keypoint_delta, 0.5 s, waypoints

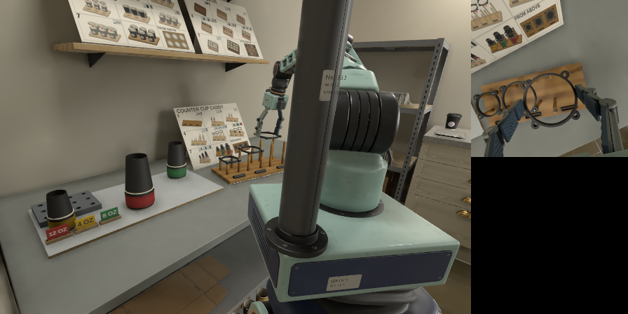R 160 267 1146, -13 98 16, 82 1 57, 103. Camera 445, 1 33 95, 100 -4 0

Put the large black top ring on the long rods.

R530506528511502510494500492
